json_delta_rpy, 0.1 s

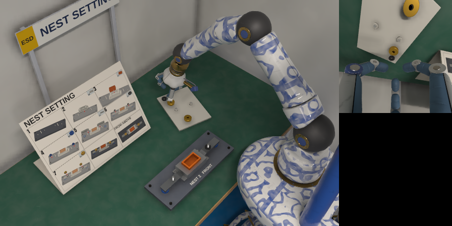R 642 -17 92, 29 -2 -96, 32 94 8, 35, tips 0 -26 133, 22 13 133, -22 12 133. Base. Camera -119 784 1214, 45 -48 -75, -73 -68 0

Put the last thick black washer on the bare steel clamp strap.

{"arm": {"position": {"x": 8.9, "y": -3.3, "z": -7.5}, "rotation": {"roll": 0.1, "pitch": 3.8, "yaw": -1.0}}}
